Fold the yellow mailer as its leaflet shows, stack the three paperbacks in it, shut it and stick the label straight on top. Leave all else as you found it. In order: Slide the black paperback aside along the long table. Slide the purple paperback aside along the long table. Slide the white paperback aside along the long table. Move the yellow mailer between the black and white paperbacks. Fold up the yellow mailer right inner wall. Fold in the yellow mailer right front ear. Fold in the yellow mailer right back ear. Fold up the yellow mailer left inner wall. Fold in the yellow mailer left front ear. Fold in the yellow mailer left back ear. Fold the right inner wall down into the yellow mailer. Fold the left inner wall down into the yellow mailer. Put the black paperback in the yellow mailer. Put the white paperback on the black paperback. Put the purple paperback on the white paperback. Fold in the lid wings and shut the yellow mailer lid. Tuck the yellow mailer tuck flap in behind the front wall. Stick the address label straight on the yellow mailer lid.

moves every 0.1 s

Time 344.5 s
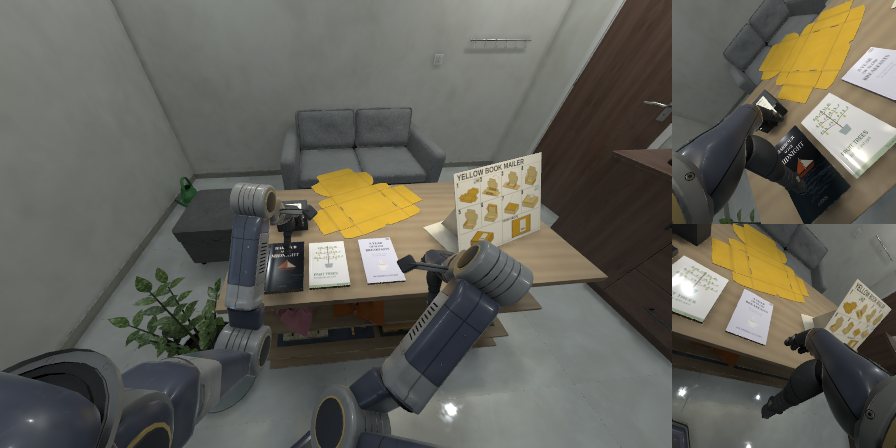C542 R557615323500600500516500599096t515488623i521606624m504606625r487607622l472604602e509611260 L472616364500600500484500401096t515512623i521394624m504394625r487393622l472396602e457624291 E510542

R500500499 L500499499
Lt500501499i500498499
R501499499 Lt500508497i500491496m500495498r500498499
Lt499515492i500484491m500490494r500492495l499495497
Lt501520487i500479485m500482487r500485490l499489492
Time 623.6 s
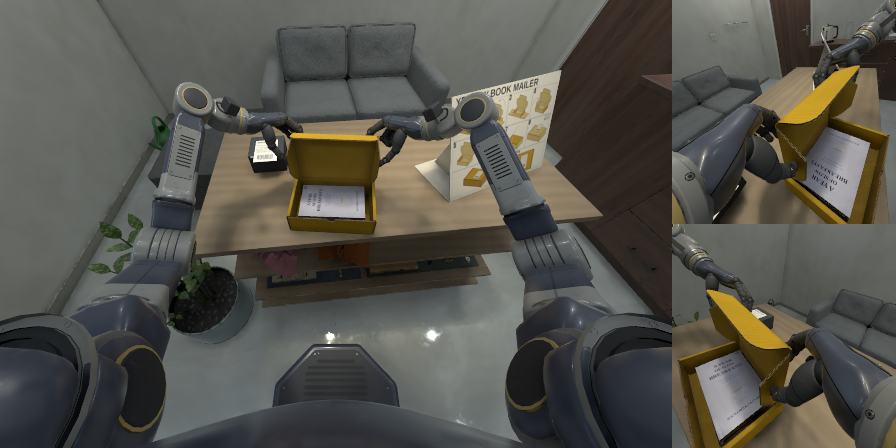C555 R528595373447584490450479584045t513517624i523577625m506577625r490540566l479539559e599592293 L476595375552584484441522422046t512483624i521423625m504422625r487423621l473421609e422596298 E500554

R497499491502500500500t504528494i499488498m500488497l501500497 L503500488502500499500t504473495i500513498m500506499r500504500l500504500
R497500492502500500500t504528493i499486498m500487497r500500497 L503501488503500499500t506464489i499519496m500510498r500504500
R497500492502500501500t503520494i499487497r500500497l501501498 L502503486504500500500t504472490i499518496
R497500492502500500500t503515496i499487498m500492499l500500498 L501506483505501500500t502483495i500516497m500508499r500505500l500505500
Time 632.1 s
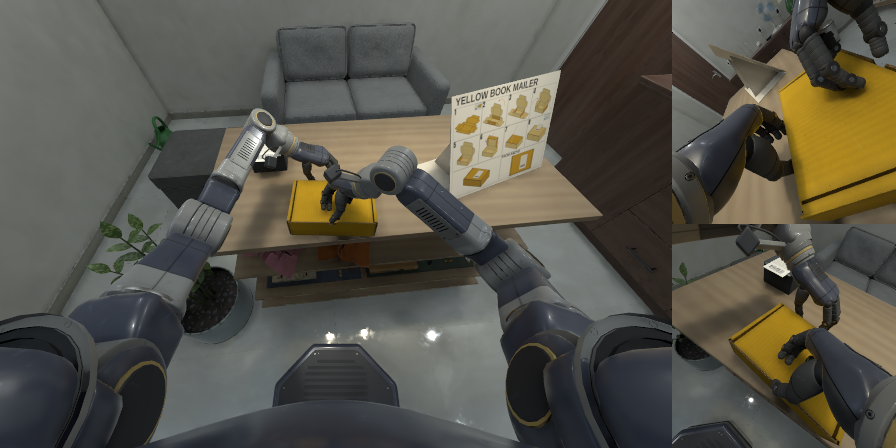C555 R499617341467592478466510593036t515521624i523574625m507571623r490540565l479539559e588602294 L494624380524597500403524498041t515481625i522425626m504425626r487425621l472423609e438590309 E500554

R504485499503499500500t499498501r500500501 L499470505
R507470500507498500500t500503500i500497500m500500502 L498462501500500500500t500498500i499502500m500501500r500501500l500502500
R512471499511498499500t500504500i500499500m500498500e512490501 L489470491500494500500m500502500
R516481498515497499500t501512498i499496499m500493498r500500498l501501498e516497491 L479483482500488500500
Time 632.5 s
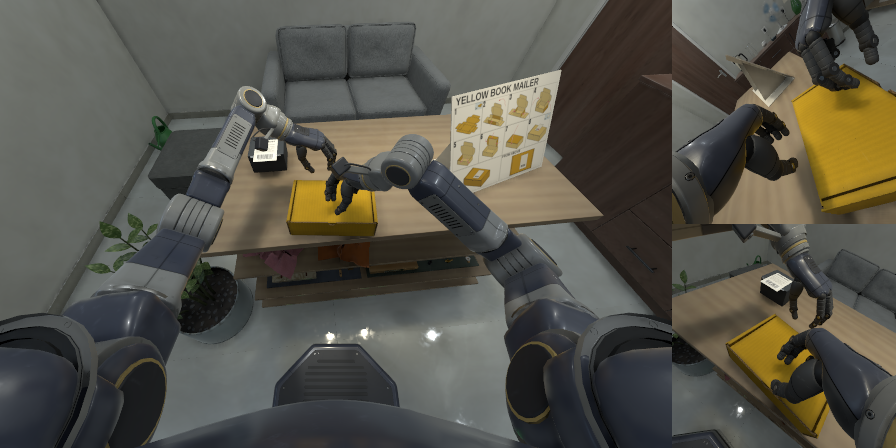C555 R503607341468594489463498593032t515524624i524571625m507571626r490540566l478539560e591599294 L490611378523597502403524493038t515480625i521427626m504426626r487426621l472424609e435587309 E500554

R516486498516497499500t500503500i500499500m500497499r500499500l501500500e516503485 L475489477500485499500
R518488499517497499500t500497500m499500500r500500501e516507480 L471487473500482499500
R521490499520496499500t499494501m500502501r500500501l500500501e518512473 L465485469499479500500
R523490498522496498500 L461483466500477500500
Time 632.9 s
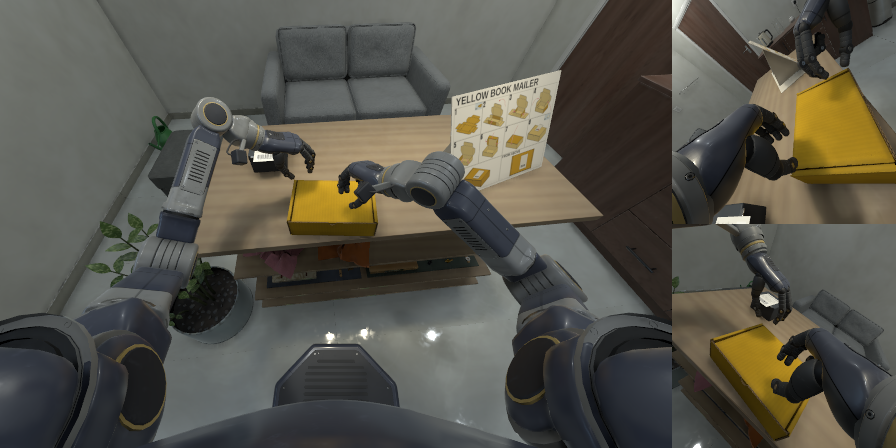C555 R512602342470594515458473587030t515524624i524570625m506570625r490540566l479539560e599602285 L476605367522597509410524464038t515479625i521427626m504427626r487426621l472424609e421600296 E500554

R525489498522496498500 L458482463500475500500
R524490499521496499500 L459482464499475500500e480518464
R520492499519496499500 L465485469499479500500e485512472
R514494499514497499500 L475490478499485500500e491508482
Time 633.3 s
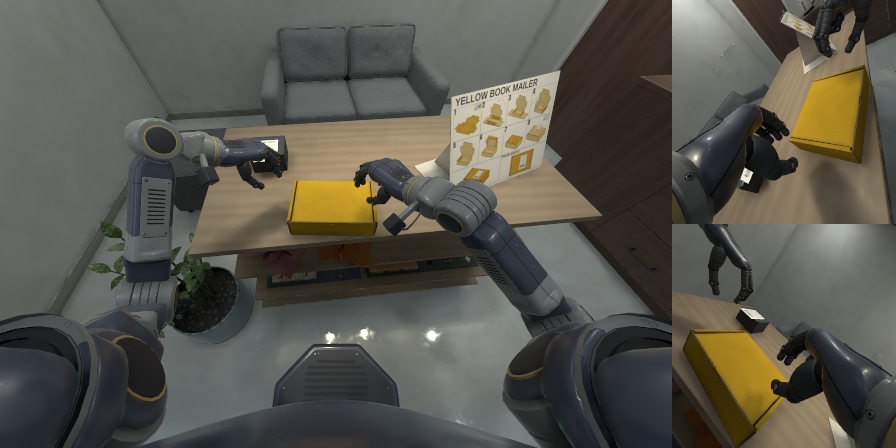C555 R521599343470587539453451573031t515524624i524570625m507570625r490540566l479539560e605609268 L461599354519597516426525438038t515479625i521427626m504427626r487426621l472424609e413610280 E500554

R507497500 L487495490
R502500500501500500500
L500500500
L501500499500500500500
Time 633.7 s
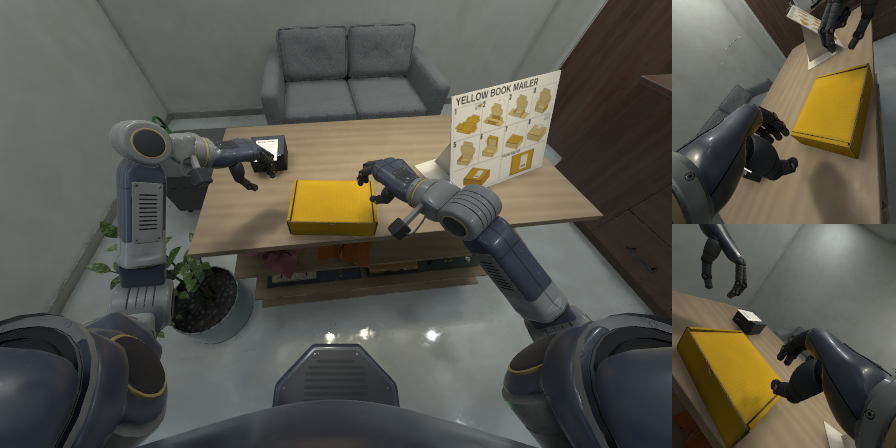C555 R523598343470585544452447570031t515524624i524570625m507570625r490540566l479539560e606610265 L457598351518597517430524433038t515479625i521427626m504427626r487426621l472424609e412610278 E500554

hold
hold
hold
Lt500502500i500496500m500499500r500501500
Lt500511501i501486501m500492501r500510496l501504499
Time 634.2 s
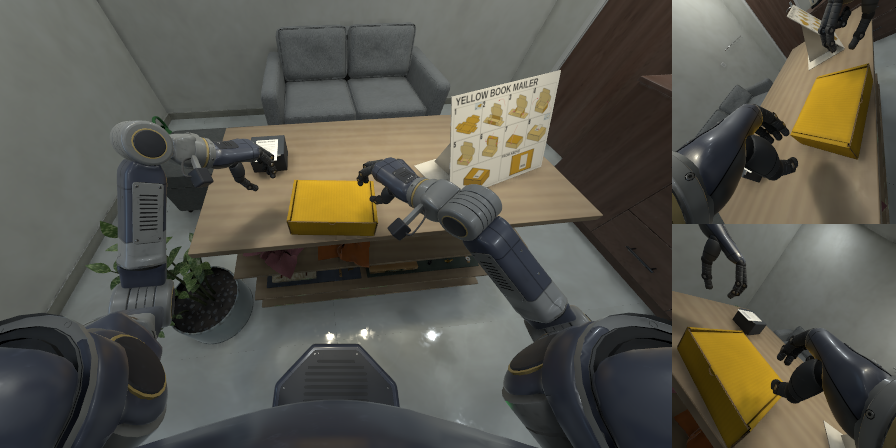C555 R523598343470585543452447570031t515524624i524570625m507570625r490540566l479539560e606610265 L458598352518597517430524433038t515480625i521426626m504427626r487426621l472424609e412610278 E500554

R500499499 Lt500523501i502476501m501481502r501526482l504520493
Lt500527499i503475499m502473500r502531461l506533476
Lt500521497i502484497m502477498r502519456l505529460
Li501492498r501507471l502513464
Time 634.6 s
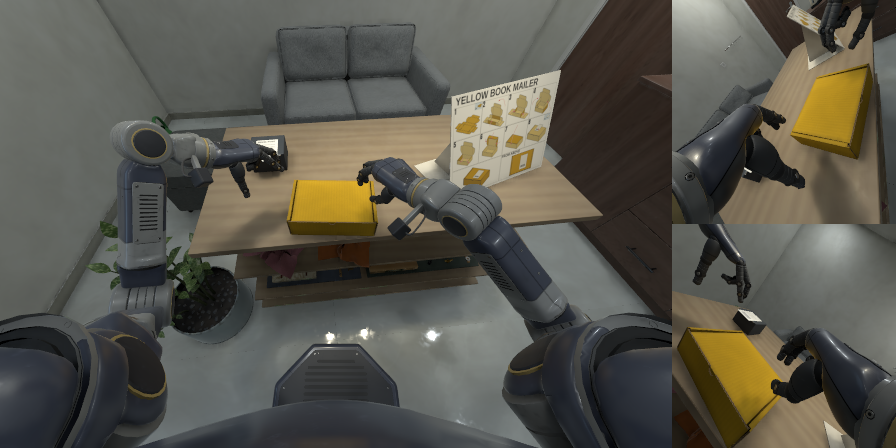C555 R523598343470585543452447570031t515524624i524570625m507570625r490540566l479539560e606610265 L458598352518597517430524433094t515508624i523399626m506399626r489460581l478459583e412610278 E500554

Ll500501480
Lm500498500r500500498l501500494
R501500500t500498500i500502500m500502500 Lt500498500i500502500m500502500r500499495l501500495
R511500506495497496500 L498500502502498499500t500496501i500505501m500503500
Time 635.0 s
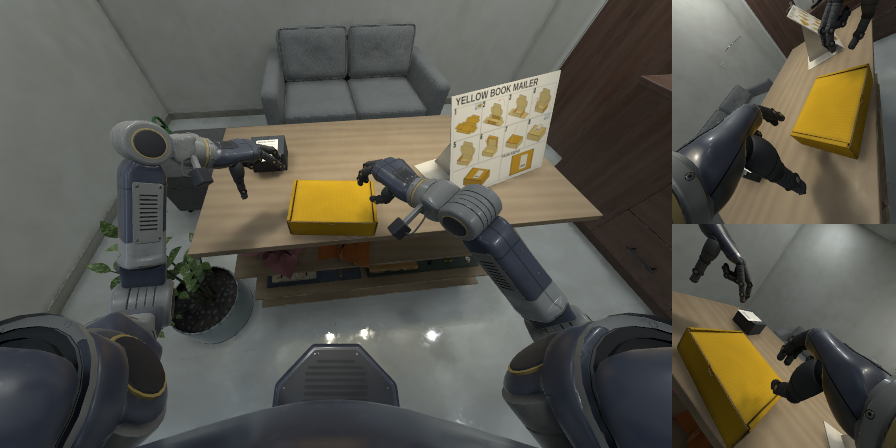C555 R523598343470585544452447570032t515523624i524570625m507570626r490540566l479539560e606610265 L458598352518597517430524433096t515511623i524396625m506394625r490460569l479461562e412610278 E500554

R525501514490494491500 L497502506504495497500t500496501m500502500
R533500520487492489500 L496503509506493495500t500494502i500503501m500501501
R534499521486492488500 L495504510507492495500t500488502i500505501m500504500r500500498l500500499
R529498517487493489500 L494504511507492494500t500496500i500504500m500505500r501500500l500501500
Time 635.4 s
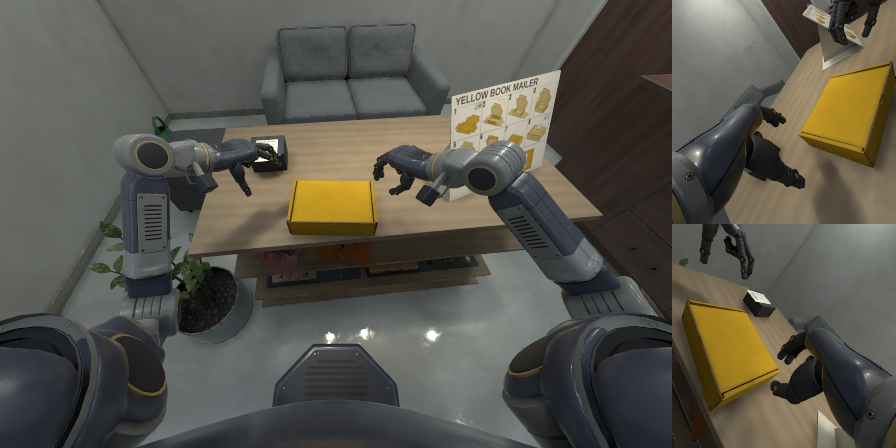C555 R536599351481595524438469572035t515522624i524572625m507572626r490540566l479539560e615592274 L456599356521594526438534429089t515503625i524401626m506398626r490460566l479461559e414615274 E500554

R524499513489494492500e505470517 L494504511507492494500t500499499i500503500r500500501l500500501
R514499508494496495500 L494504511508491494500t500501499i500503499m500505500r500500501l500500501
R505499502 L495504512508491494500t500497500i500503500m500505500
L495504512508492494500t500496500i500504500m500505500
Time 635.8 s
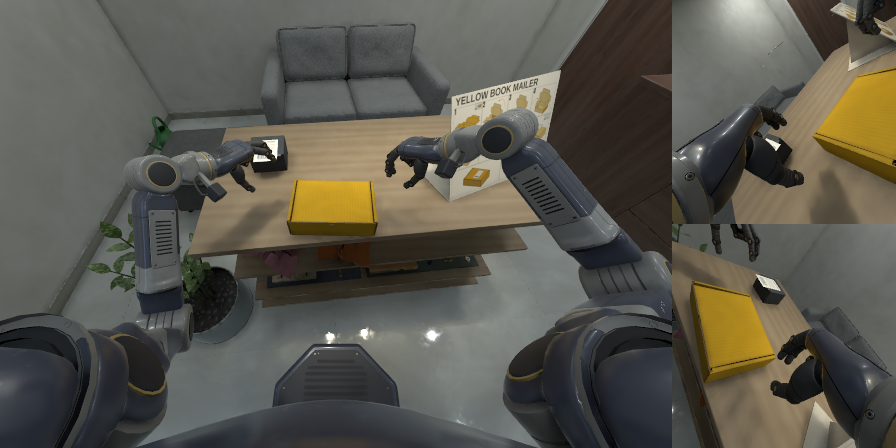C555 R543599355488598513431482570035t515522624i524572625m507572626r490540566l479539560e617584278 L453601362526588540452548426080t515501625i524406625m506404625r490460566l479461560e420621268 E500554

R500499499500500500500 L495504511508492494500t500496500i500505500m500505500
L495504511507491494500t500497500m500505500
L495505512507491494500t500497500i500504500m500505500
L495505512508491493500t500497500i500505500m500505500
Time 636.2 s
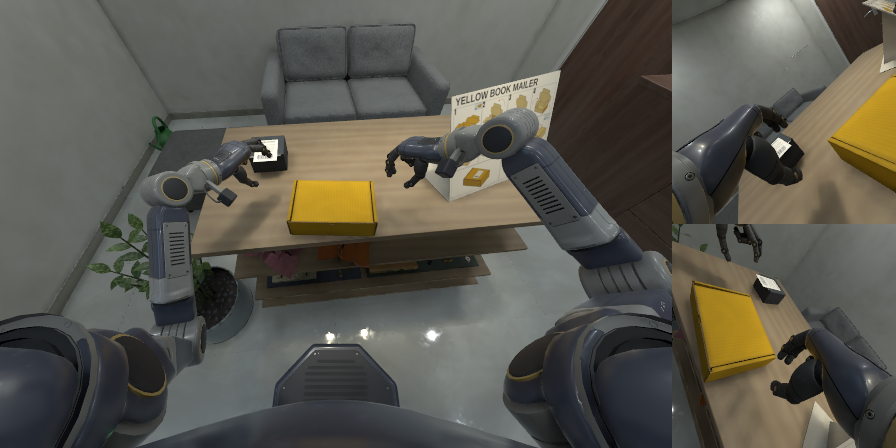C555 R544599355488598513431483570035t515522624i524572625m507572626r490540566l479539560e617584278 L451603368528580553467560427070t515496625i524412625m506411625r490460566l479461560e426625263 E500554

L494504512508491494500t500494500m500505500
L495504511508491494500t500491500i500504500m500505500
L496504512508492494500t500495500i500505500m500505500
L495505512508492494500t500497500i500505500m500505500
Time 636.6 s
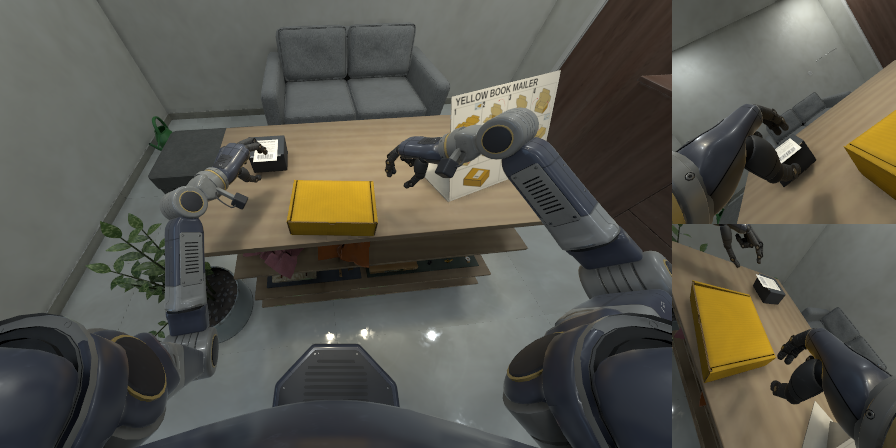C555 R544599355488598513431482570035t515522624i524572625m507572626r490540566l479539560e617584278 L449605375527570565482571431056t515488625i524418625m506417625r490460566l479461560e432629259 E500554

L495506512508491494500t500495500i500505500m500505500
L496507512508491494500t500492500i500505500m500505500
L496507512508492494500t500495500i500505500m500505500
L498510511508493495500t500496500i500505500m500505500
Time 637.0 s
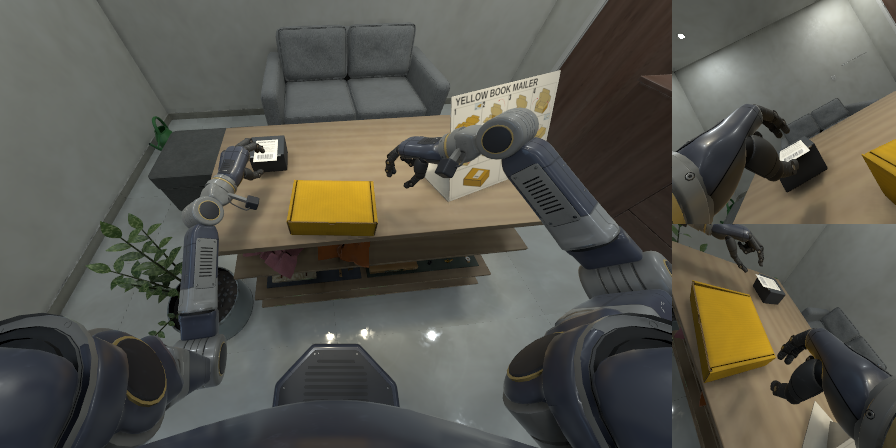C555 R543599355488598513431482570035t515522624i524572625m507572626r490540566l479539560e617584278 L447607380524561575496578438045t515483625i523423626m506423625r490460566l479461560e436630256 E500554

L499512510507494496500t500496500i500505500m500505500
L500514508506496497500t500495500i500505500m500505500
L501515506505498498500t500495500i500505500m500505500
L501514504504499500500t500495500i500504500m500505500
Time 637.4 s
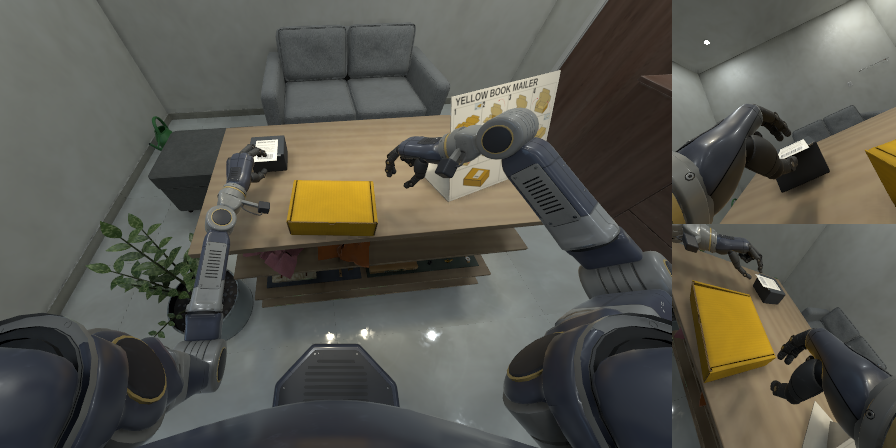C555 R543599355488598513431482570035t515522624i524572625m507572626r490540566l479539560e617584278 L447613385522551583506585447032t515477625i523431626m506430625r490460566l479461560e435630255 E500554

L501511503503500500500t501490498i500505499m500505499r500500499l500500499
L502509502502500500500t500498500i500501500m500501500r500500499l501500500
L503508501502500501500r499500500
L501505500r500500501
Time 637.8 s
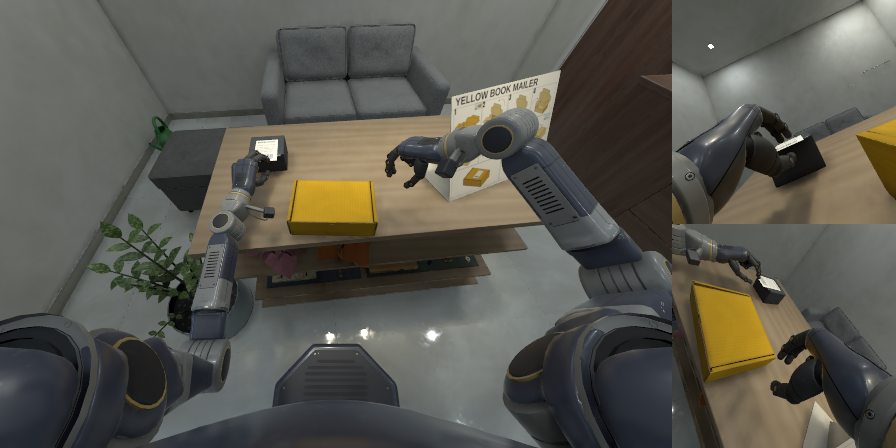C555 R543599355488598513431482570035t515522624i524572625m507572626r490540566l479539560e617584278 L448618387521548585505586450024t515472624i524434625m506433625r490460566l479461560e438631255 E500554

L500501499501500500500
L499499499
hold
hold
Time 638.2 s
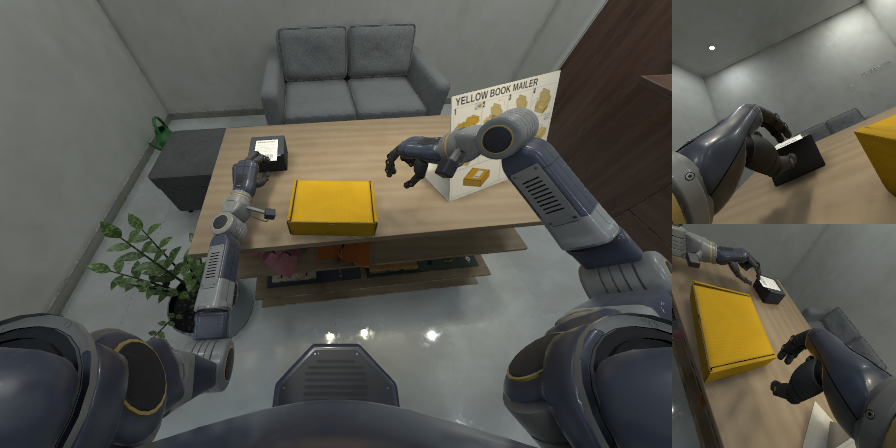C555 R543599355488598513431482570035t515522624i524572625m507572626r490540566l479539560e617584278 L448619387521548585505587450025t515473625i523433625m506433625r490460567l479461560e439631255 E500554

hold
L497499511t500497500i500501500m500501500r500500499
L495500522t500492498i500503499m500503499r500500498l500500498
L497500521t500495500i500505500m500505500r500500499l499500500
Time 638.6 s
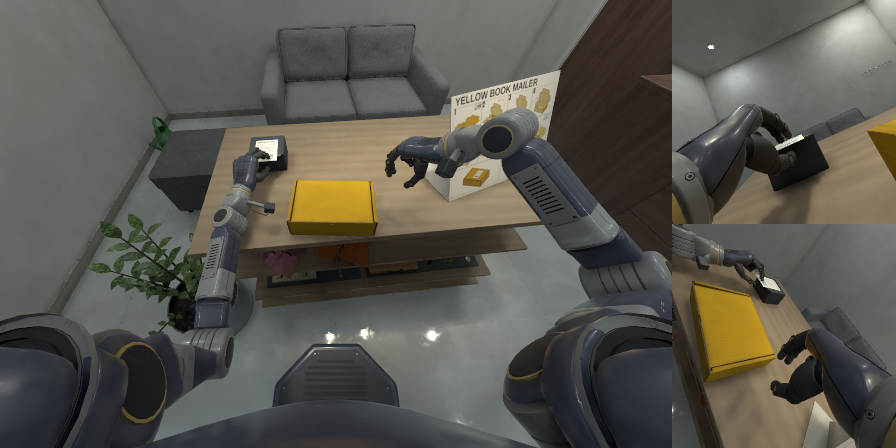C555 R543599355488598513431482570035t515522624i524572625m507572626r490540566l479539560e617584278 L446619393521548585505587450018t515468624i523435625m506435625r490460565l479461559e438630260 E500554

L498499514t500498500i500501500m500501500
L499498507t500495499i500502500m500502500r500500499l500500499
L499498502t500499500i500503500m500502500r500500501l501500500
Lt500497499i500502499m500502499r499500500l501500500
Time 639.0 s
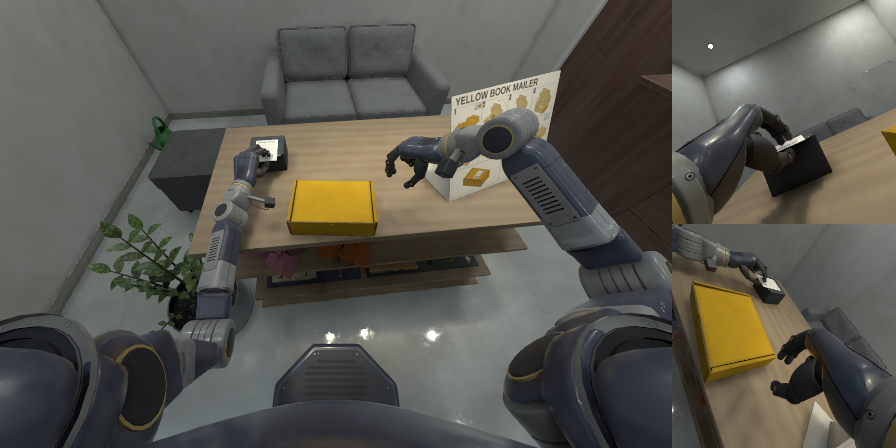C555 R543599355488598513431482570035t515522624i524572625m507572626r490540566l479539560e617584278 L446619397521548585505587450012t515465624i523439625m506438625r490460565l479461559e438628264 E500554

Lt500500501i500502500m500503500r500500501
Lt500499500m500501500
Lt500496499i500502500m500502500r500499498l500500498
Lt500497500i500504500m500504500r500500501l500500501
L500499499i500504500r500500501l500500501
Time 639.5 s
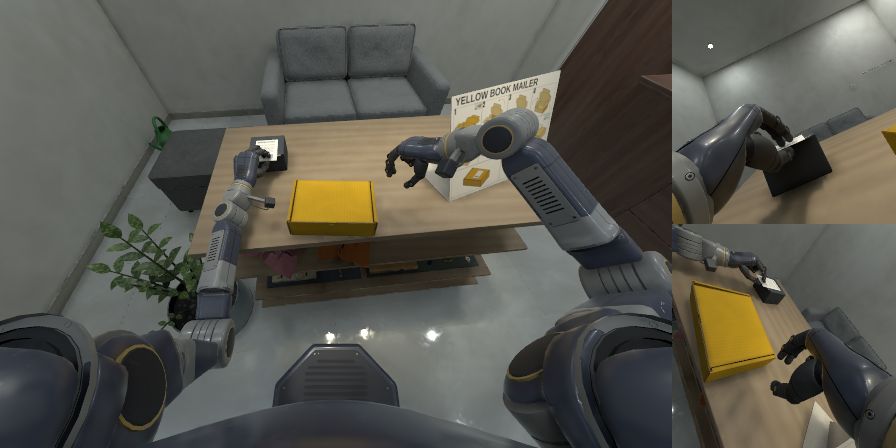C555 R543599355488598513431482570035t515522624i524572625m507572626r490540566l479539560e617584278 L446619397521548585505587450005t515462624i524442625m506442625r490460566l479461559e438628264 E500554

Li500501500m500501500r500500501l500500501
Lt500494498i499503499m500502499r500500497l500500498
Lt500493498m500503499l501500497
Lr500500497
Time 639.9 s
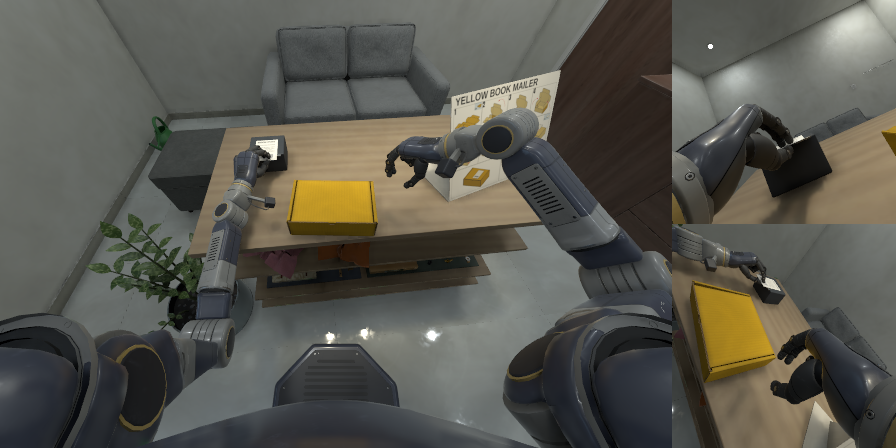C555 R543599355488598513431482570035t515522624i524572625m507572626r490540566l479539560e617584278 L446619397521547585505587451000t515459623i523445625m506442625r490460563l479461557e438628264 E500554

Lt500497499r500500497l501499497
Lr500500497
Lm500504498r500500497l500500498
Ll500500498
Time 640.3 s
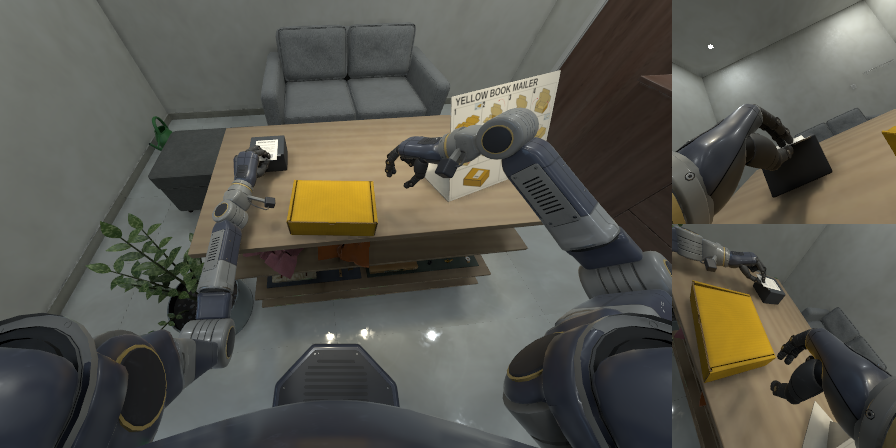C555 R543599355488598513431482570035t515522624i524572625m507572626r490540566l479539560e617584278 L446619397521547585505587451000t515459623i523445625m506443625r490460560l479460554e438628264 E500554

L500498499r500499498
L498486501l500499499
L497473504m500503499l500499499e473491508
L495467506t501497499r499499499e462485511
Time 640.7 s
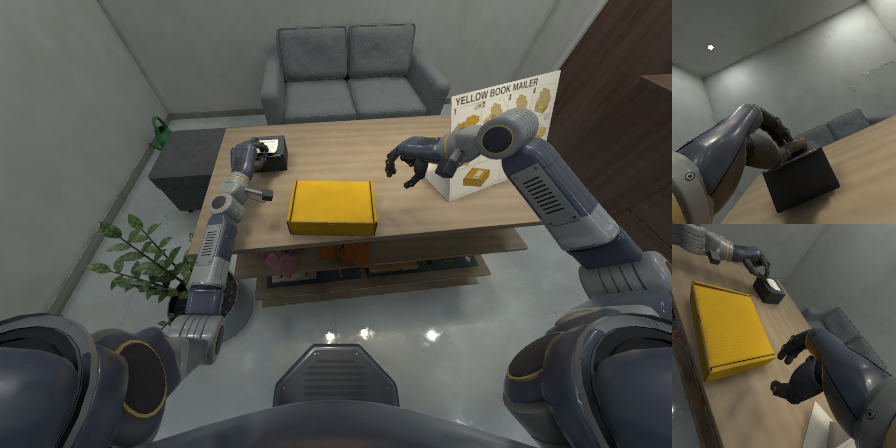C555 R543599355488598513431482570035t515522624i524572625m507572626r490540566l479539560e617584278 L446613398521547585505587451000t516458623i523445625m506445624r490459558l479459553e433627266 E500554

L493468506t500498500m500500501e452477513
L495468504e444467514
L505475496m500501500r500499500e444462510
L517483486498501500500t500497499i500502500m500502499e454463506
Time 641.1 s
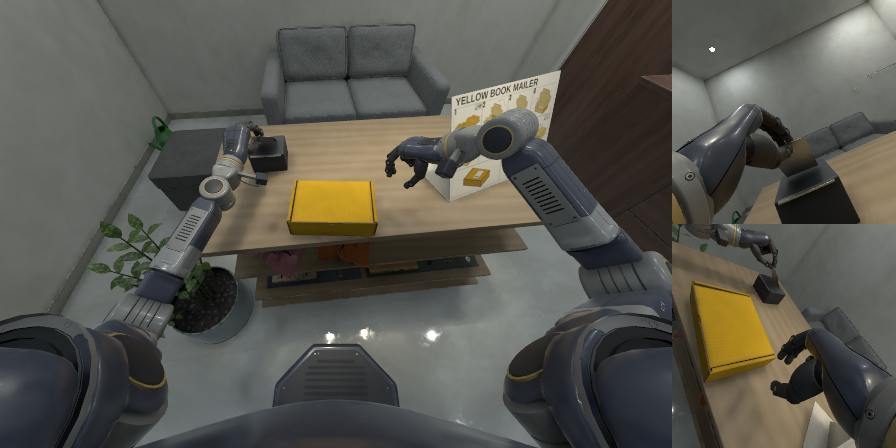C555 R544599355488598513431482570035t515522624i524572625m507572626r490540566l479539560e617584278 L446599398521547585506587450000t516458623i523445625m506445625r490458558l478459552e410613270 E500554

L524488480497502500500
L530492475497503500500i500503499m500502499
R500500499 L534496470497503500500t500496499
L535498469496502500500r500500499
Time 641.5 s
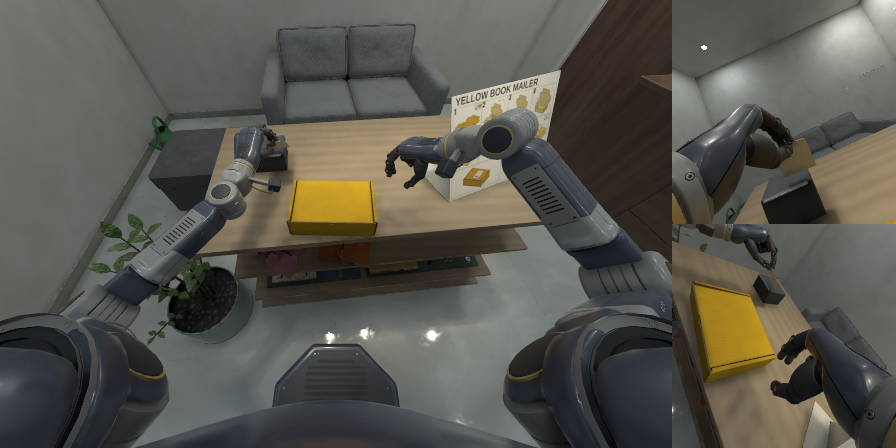C555 R544599355488598513431482570035t515522624i524572625m507572626r490540566l479539560e617584278 L458596388524551583504585447000t515458623i523446625m506445625r490458558l478459552e399604270 E500554

L535497469496502500500
L536497469497502500500
L536497470497502500500
L535496470497503500500
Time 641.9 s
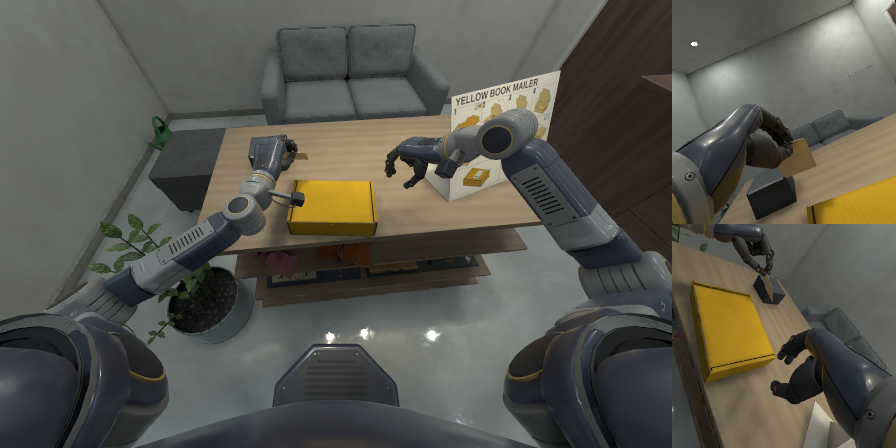C555 R543599355488598513431482570035t515522624i524572625m507572626r490540566l479539560e617584278 L475595373527556579503581442000t516458624i523446625m506445625r490458557l478459552e398601273 E500554

L535496469497503500500
L535497469497502500500e513508511
L535497469497502500500e519515509
L535497470497502500500t501496498e521514510
